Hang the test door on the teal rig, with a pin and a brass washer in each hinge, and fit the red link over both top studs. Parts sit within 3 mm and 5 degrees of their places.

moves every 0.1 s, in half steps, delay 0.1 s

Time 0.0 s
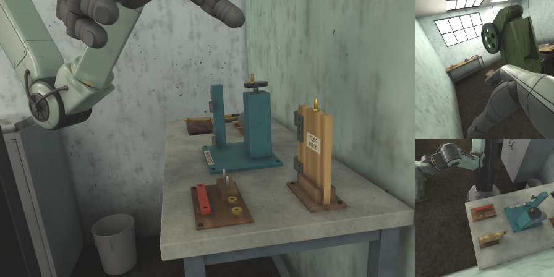C516 R496486318558556441434489426115t519487648i527625649m505626650r484626645e423516407

hold
Rm500498500
Ri497500500m500477498r500488501
Ri495500500m501448482r500451492
Ri493500499m502436455r502430465
Rm502454450r503440438
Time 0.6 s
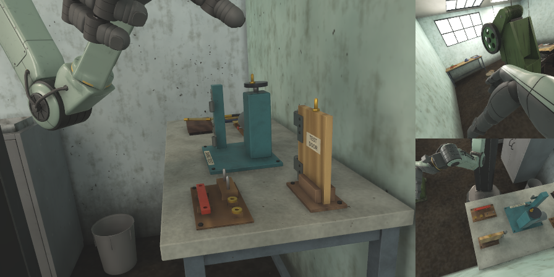C516 R496486318558556441434489426092t519487648i522623649m506572630r483576636e423516407

Rm502480464r504472445
Rm501495486
Rm500498492r500500491
Ri500501500m500500494
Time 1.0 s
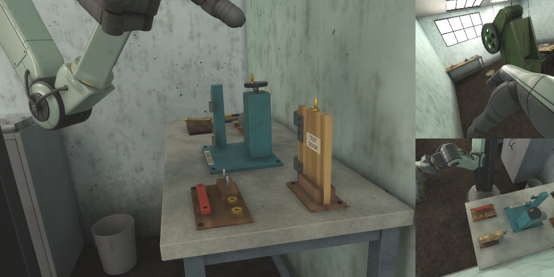C516 R496486318558556441434489426081t520487647i520621650m508553595r487548581e423516407

R500502504502496502500t500503501i500497500
R499506512504488504500t500507501i500494500
R499512518505480508500t500510501i500491500
R500516524509472511500t500511500i500490500
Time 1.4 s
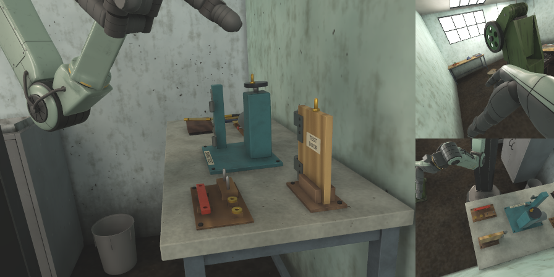C516 R496487320560559445439489422073t520492649i520616650m508553589r487548580e421516407

R500516530509468513500t500510500i500490500
R500516530509468515500t500510500i500489500
R502518530507468517500t500511500i500489500
R502520530507466517500t500511500i500489500
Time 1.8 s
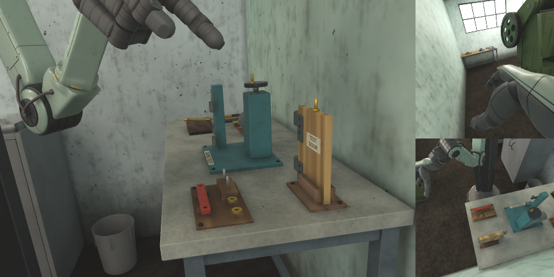C516 R496491327564568464460489409053t520505649i520602650m508553589r487548580e417518408

R502520530507466517500t500511500i500490500
R502518530505468516500t500510500i500490500
R502518530503468516500t500510500i500489500
R502518530503468516500t500510500i500489500
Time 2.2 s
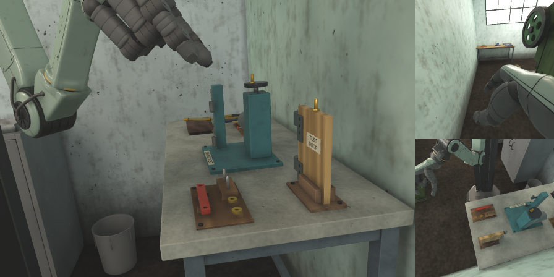C516 R497496334561577483486489402033t520518649i520589650m508553589r487548580e413519408

R504518530501468516500t500510500i501489500
R504518530501468518500t500510500i500494500
R504520530501468518500t500510500i501494500
R506518530499466516500t500500499i500498500
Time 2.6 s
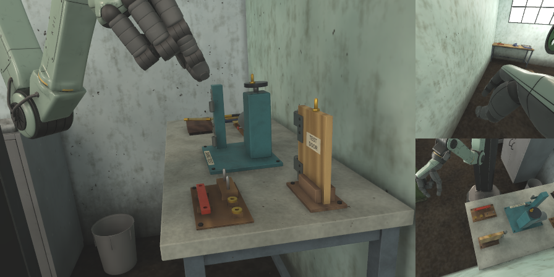C516 R497500342552585498512490401016t520531649i521578650m508553589r487548580e412519407

R504520532497466516500t501509498i502487497m500500498r500501498
R504518532495468516500t500501500i500498500m500500501r500501500
R506518532495468516500t500502501m500500501
R506520534495468516500t499501501r500500501
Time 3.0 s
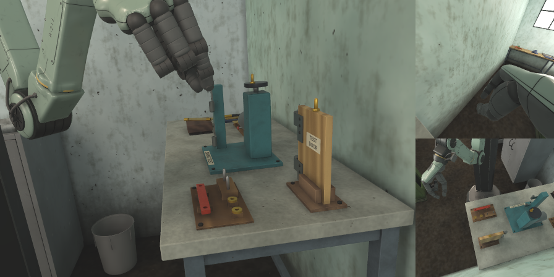C516 R498505351539592508541490409008t520535648i521572650m508553590r487549580e411520407

R506520534493468516500t500509498i501492498m500500499r500500499
R504520534491466513500t500503500i500501500m500499500r500499500
R504520534491466513500
R504518534491468513500m500500501
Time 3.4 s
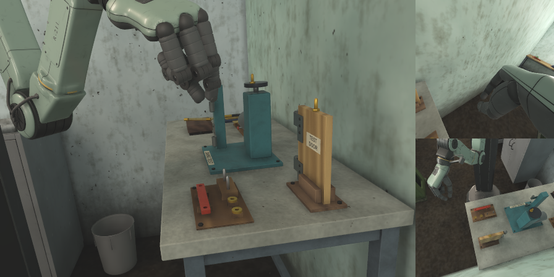C516 R498510357527596509561490421002t520540648i522570649m508552589r487548580e411520408

R506518534489468513500
R506520534487468511500t500499500
R504520536487468509500
R504520536487468509500
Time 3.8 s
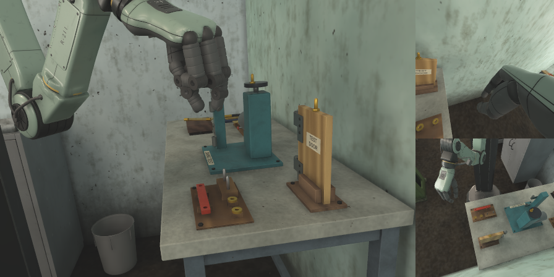C516 R499514365516599506579491440006t520538649i521574650m508552590r487548580e411520409

R504520536487468509500
R504520536485468509500
R504522536485468507500
R502522536486468505500
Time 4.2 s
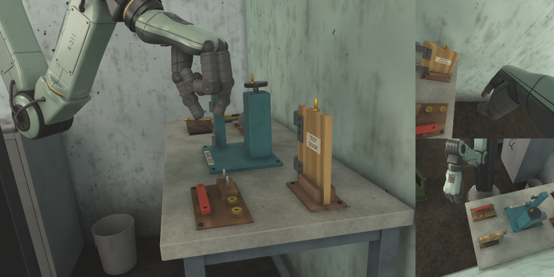C516 R499519373508600497592491463006t520538649i521574650m508552590r487548580e409521412

R502520536486468505500
R501520538484468503500
R502522536484468503500
R502520536484466501500
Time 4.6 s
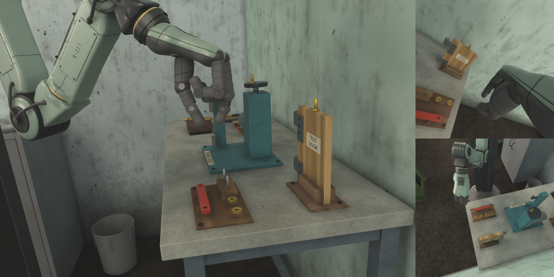C516 R500524381507599487599491488006t520538649i521574650m508552590r487548580e405522416

R500520536484466501500
R500522536484468499500
R499522538484468497500
R499522538484468497500
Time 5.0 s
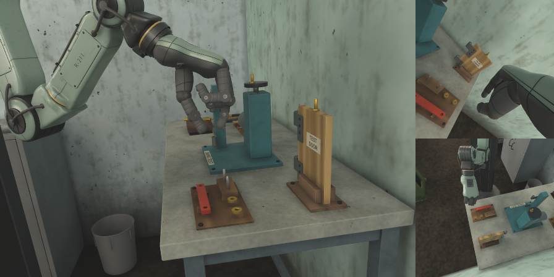C516 R500528388512596476599492514006t520538649i521574650m508552590r487548580e400524420

R500520536484468497500
R500520534486468495500
R498522536486468493500
R498522536486468493500
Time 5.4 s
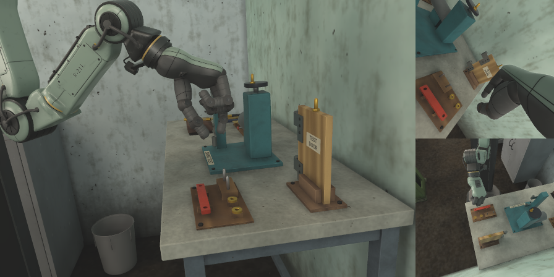C516 R500533396522592469592492539006t520538649i521574650m508552590r487548580e394525423

R498522534487468491500
R500522534487466491500
R498524534487466491500
R498524534487468489500
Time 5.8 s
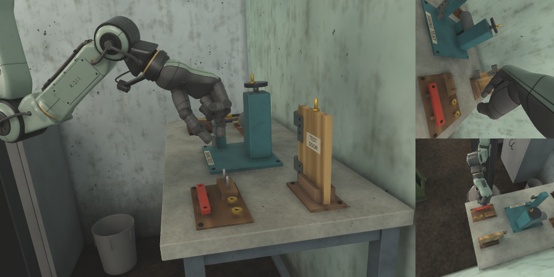C516 R501538405538586466576493565006t520538649i521574650m508552590r487548580e385525426

R498522532489468487500
R498522532491468487500
R498524532491468487500
R498524532491468487500
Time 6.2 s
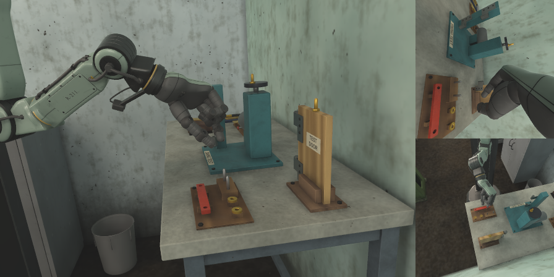C516 R501542411552580469559492580006t520538649i521574650m508553590r487548580e380525428

R498522532491466485500
R498524532493466485500
R498522530495468484500
R498522530495468484500
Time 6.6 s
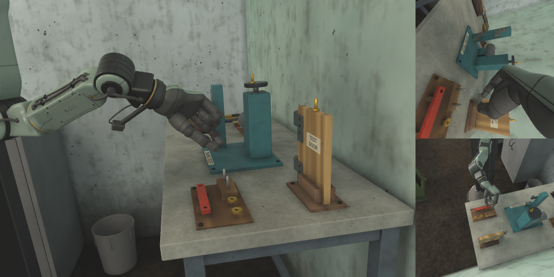C516 R501547419567571479536493593006t520538649i521574650m508553590r487548580e377525429

R498524528495468484500
R500524528497468486500
R500520524497472488500
R501514518499480490500
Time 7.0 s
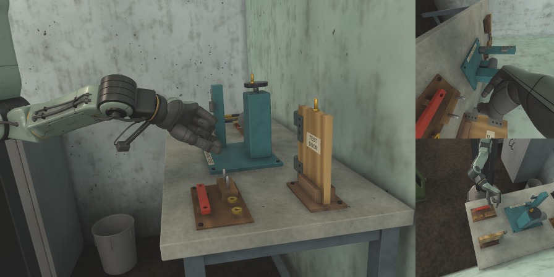C516 R501552426578562495512493599007t520538649i521574650m508553590r487548580e376525430

R499506510500488494500
R500502504
hold
hold
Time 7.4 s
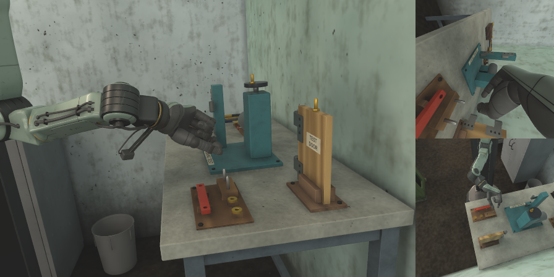C516 R501553428581559501504493600007t520538649i521574650m508553590r487548580e377525429

hold
R504522494500500498500
R507542490500502496500
R509552491500502496500
R509554491498502496500
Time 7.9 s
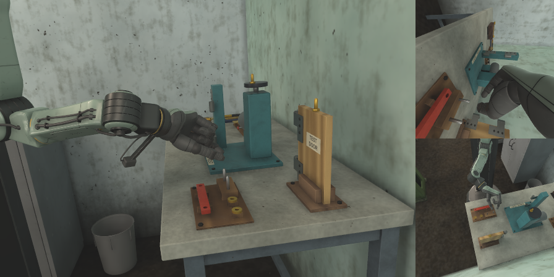C516 R502558427582557500505493600007t520538649i521574650m508553590r487548580e378525429

R508544495
R506532498
R504516500
hold
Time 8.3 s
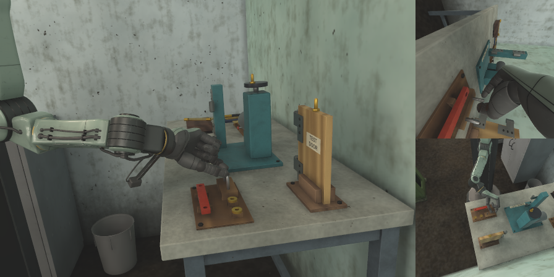C516 R504567426583556499506493600007t520538649i521574650m508553590r487548580e379525429

hold
Rt500502500i500499500
Rt500506500i500495500
hold
Rt500505500i501495500
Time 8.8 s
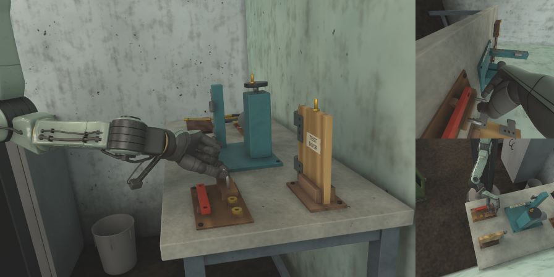C516 R505568426583556499506493600004t520540649i521573650m508553590r487548580e379525429

Rt500505500i501495500
Rt500505500i501495500
Rt500501499i500498499m500500499
Rt500505498i500495498m500500497r500501498
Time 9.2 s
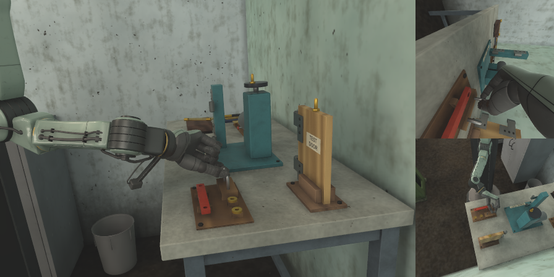C516 R505568426583556499506493600000t520545649i522568651m508552590r487548580e379525429

Rm500499496r500500496
Rt501506498i501495498m500500496
Rm500500496r500500496
Rm500500496r500500497
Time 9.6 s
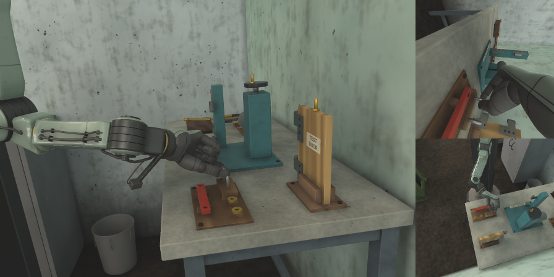C516 R505568426583556499506493600000t519545649i522567650m508552586r487548577e379525429

Rm500500496r500500497
R500498500m500500497r500501497
R500480500
R500460500
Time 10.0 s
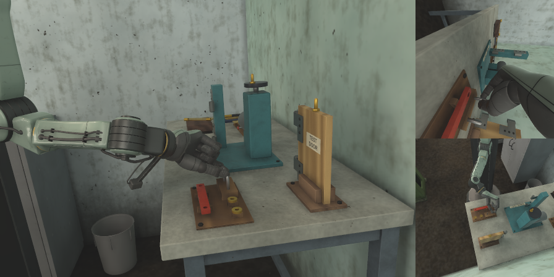C516 R505568426583556499506493600000t520545648i522567650m508553581r487549573e379525429

R498440504
R495430514500496500500
R489446545500488500500
R483472577500480500500
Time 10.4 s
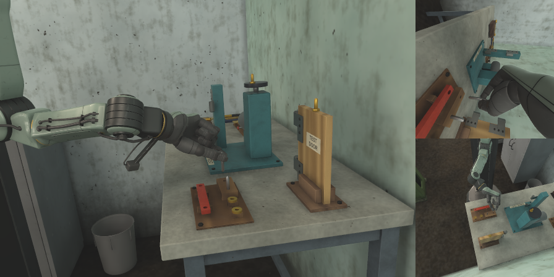C516 R504556427583556500505493600000t520545648i522567650m508553581r487549572e379525429

R478488595502476500500
R477494599502474498500
R477498599500474498500
R475496597500474500500
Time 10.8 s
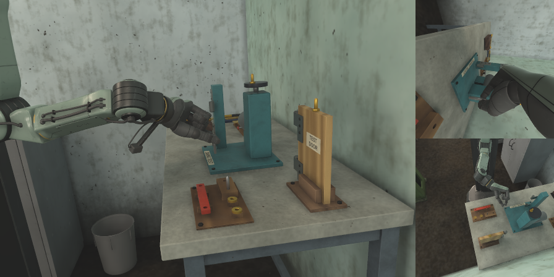C516 R499551447582556513488493599000t520545648i522567650m508553581r487549572e376525428

R475496597502474500500
R477496597502474500500
R481498599502474500500
R489498596502474500500
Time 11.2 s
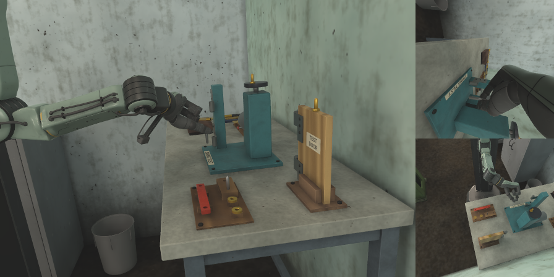C516 R494550469578556528470494595000t520545648i522567650m508553581r487549572e376525427

R508500583502480500500
R526504566502486500500
R537506547
R536506529500496500500
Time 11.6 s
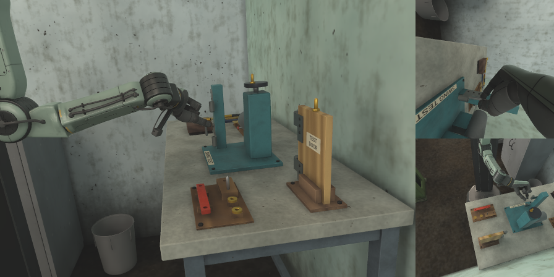C516 R495551488573556539457493590000t520545648i522567650m508553581r487549572e385525427

R523504514
R508500503
hold
hold
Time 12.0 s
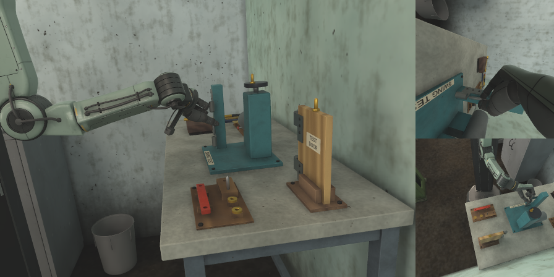C516 R500551492572556540455493589000t520545648i522567650m508553581r487549571e391525428

hold
hold
R500508500
R498516498
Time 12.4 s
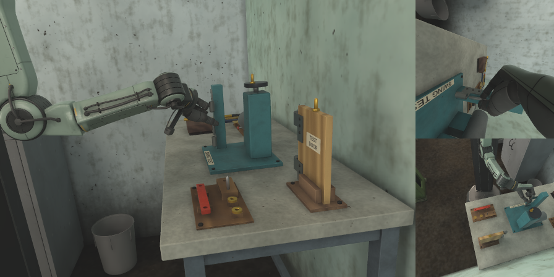C516 R500551492572556540455493589000t520545648i522567650m508553581r487549571e391525428

R498520496
R500520496
R500524498
R500524500
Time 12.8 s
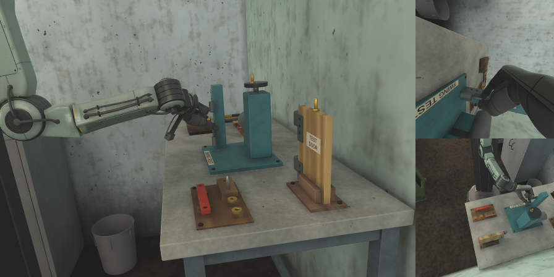C516 R500555491572556540455493589000t520545648i522567650m508553581r487549571e390525428

R500516500
hold
hold
hold
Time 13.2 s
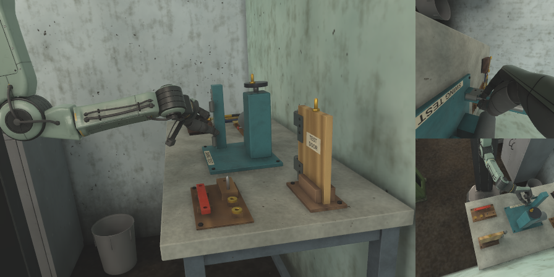C516 R500559491572556541455493589000t520545648i522567650m508553581r487549571e390525428

Rt500503499i500497499
Rt499500500i500499500
Rt500499500i500501500
hold
Rt500499500i500501500
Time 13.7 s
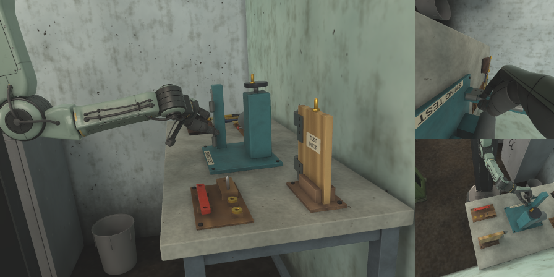C516 R500559491572556540455493589000t520544649i522568650m508553581r487549571e390525428

Rt500499500i500502500
Rt500496500i499505500
Ri499504500
Rt500496500m500500503r500499504
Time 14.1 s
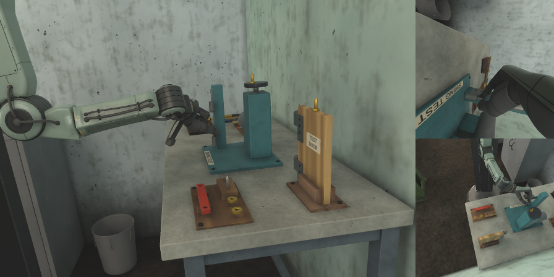C516 R500559491572556540455493589000t519542649i522570650m508553581r487549571e390525428

Ri500502500r500499506
Rr500499506
Ri500501500m500500503r500500504
hold
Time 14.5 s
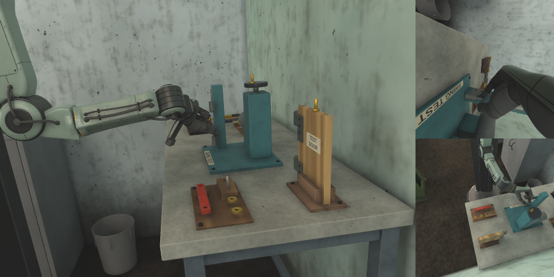C516 R500559491572556540455493589005t519539648i521574650m508552584r487548577e390525428

Rm500500503
Rm500500503r500500501
R488498493
R467494482m500500502
R459490459500504502500
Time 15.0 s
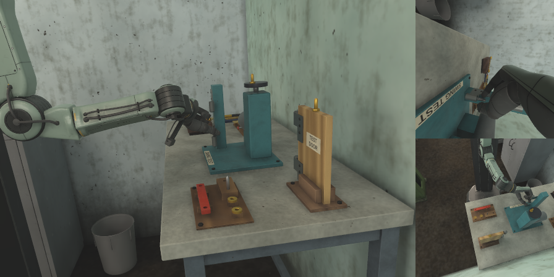C516 R498559490572556540455493589006t519539648i521574650m508552588r487548580e387525427

R463490431500510504500m500500501
R480492410498516504500
R503496400498520506500
R517500397498522506500
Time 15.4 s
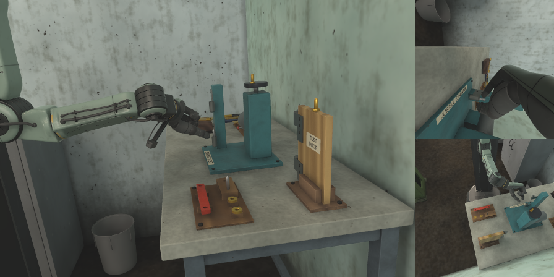C516 R492557474574558534463493593006t519539648i521574650m508552589r487548580e378525427

R521502395497522508500
R519500395497522508500
R519498395495524508500
R519498395495524508500
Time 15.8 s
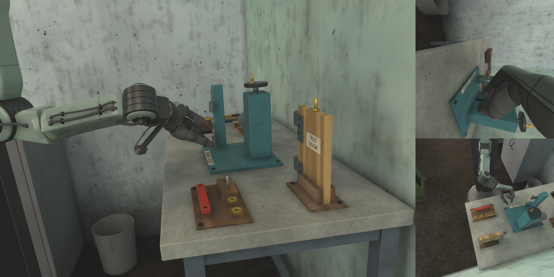C516 R496557450575563521479492597006t519539648i521574650m508552589r487548580e379525428

R521498395497522508500
R521500397497522508500
R521500399497524508500
R518500411498520506500
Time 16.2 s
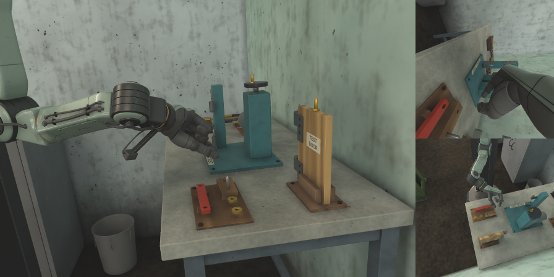C516 R499557430574566510493492600006t519539648i521574650m508552589r487548580e383525427

R513500433500514504500
R509498459500510504500
R503500482
R500500496498502500500
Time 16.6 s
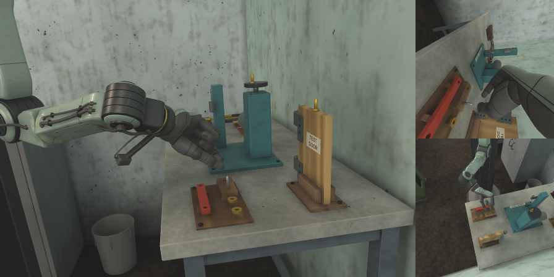C516 R502557415572569502505492600006t519539648i521574650m508552589r487548580e388525424

hold
hold
hold
R508514499
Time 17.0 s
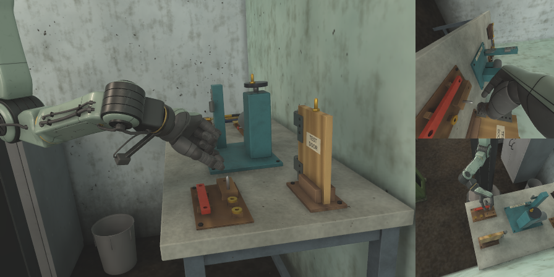C516 R502557414572569501506493600006t519539648i521574650m508552589r487548580e388525424

R514530499
R514536499
R512534499
R510530499
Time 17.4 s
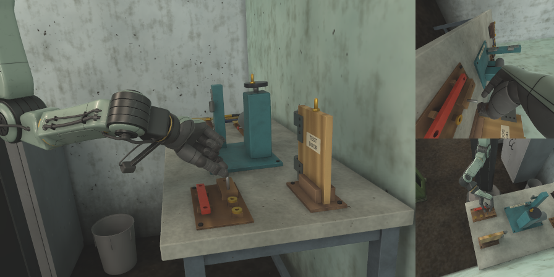C516 R504562414572569501506493600006t519539648i521574650m508552589r487548580e390525424

R506524500
R502512500
hold
R500500500
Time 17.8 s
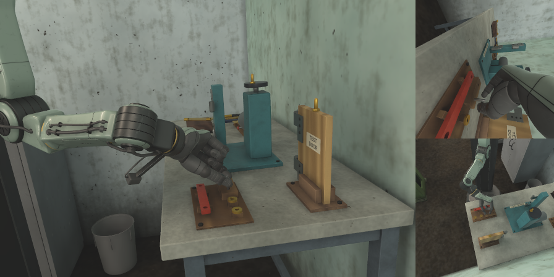C516 R506567414572569501506493600006t519539648i521574650m508552589r487548580e391525423

Rt500503500i500497500
Rt500504500i500496500
Rt500504500i500496500
Rt500504500i501495500
Rt500504500i501496500
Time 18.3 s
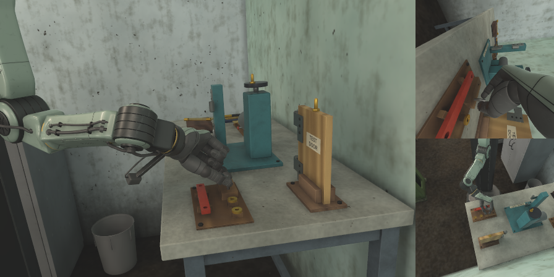C516 R506567414572569501506493600000t520542649i521571650m508552589r487548580e391525423

Rt500504500i501495500
Rt500501500i500499500
Rt500504498i500495498m500500498r500500498
Rm500500496r500500496
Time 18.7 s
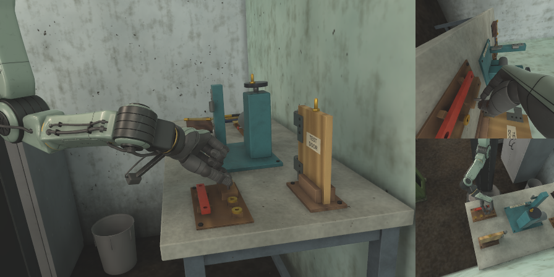C516 R506567414572569501506493600000t519544649i522568651m508552589r487548580e391525423

Rt501506498i501494498
Rm500500496r500500496
Rm500500496r500500497
Rm500500496r500501497
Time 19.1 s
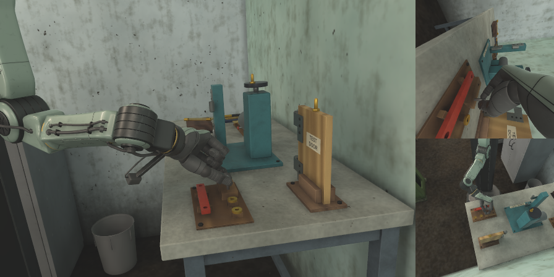C516 R506567414572569501506493600000t520545648i522567650m508552585r487548575e391525423

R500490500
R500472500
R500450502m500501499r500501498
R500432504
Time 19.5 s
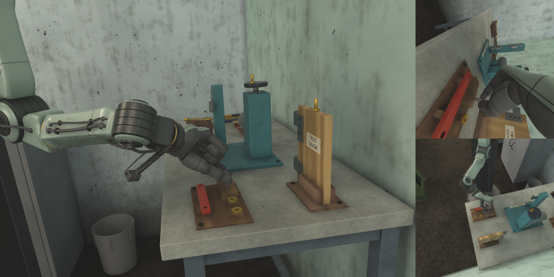C516 R506564414572569501506493600000t520545648i522567650m508552581r487549572e391525423

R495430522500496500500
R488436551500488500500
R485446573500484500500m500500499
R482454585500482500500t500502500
